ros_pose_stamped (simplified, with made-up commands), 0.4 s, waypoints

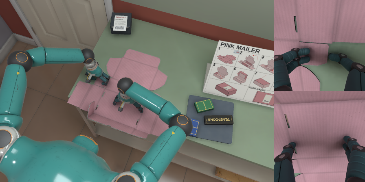R 462 -55 16, 0 0 -100, 1 100 0, 126, tips 0 -74 145, 12 72 147, -12 73 147. L 552 153 2, -1 -12 -99, 3 99 -12, 44, tips 0 31 129, 12 -30 131, -12 -30 131. Base. Camera 10 -302 1232, 41 17 -90, 35 -94 -2
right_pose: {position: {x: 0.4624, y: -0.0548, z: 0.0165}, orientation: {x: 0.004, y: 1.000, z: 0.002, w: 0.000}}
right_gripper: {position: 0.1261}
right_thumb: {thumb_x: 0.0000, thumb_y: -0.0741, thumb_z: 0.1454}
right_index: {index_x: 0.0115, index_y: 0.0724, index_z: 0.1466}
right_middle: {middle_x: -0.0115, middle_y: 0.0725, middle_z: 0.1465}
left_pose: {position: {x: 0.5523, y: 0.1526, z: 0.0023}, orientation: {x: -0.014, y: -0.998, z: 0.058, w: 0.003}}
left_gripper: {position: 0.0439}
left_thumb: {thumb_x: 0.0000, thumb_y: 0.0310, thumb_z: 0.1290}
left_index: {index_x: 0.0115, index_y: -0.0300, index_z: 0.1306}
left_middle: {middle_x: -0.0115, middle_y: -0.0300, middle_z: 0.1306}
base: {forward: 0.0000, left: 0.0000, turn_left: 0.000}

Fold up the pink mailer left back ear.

right_pose: {position: {x: 0.4608, y: -0.0558, z: 0.0063}, orientation: {x: 0.000, y: 1.000, z: -0.005, w: -0.004}}
right_gripper: {position: 0.1145}
right_thumb: {thumb_x: 0.0000, thumb_y: -0.0683, thumb_z: 0.1477}
right_index: {index_x: 0.0115, index_y: 0.0687, index_z: 0.1483}
right_middle: {middle_x: -0.0115, middle_y: 0.0695, middle_z: 0.1481}
left_pose: {position: {x: 0.5539, y: 0.1429, z: 0.0011}, orientation: {x: -0.015, y: -0.998, z: 0.062, w: 0.004}}
left_gripper: {position: 0.0440}
left_thumb: {thumb_x: 0.0000, thumb_y: 0.0309, thumb_z: 0.1303}
left_index: {index_x: 0.0115, index_y: -0.0303, index_z: 0.1306}
left_middle: {middle_x: -0.0115, middle_y: -0.0303, middle_z: 0.1306}
base: {forward: 0.0000, left: 0.0001, turn_left: 0.000}
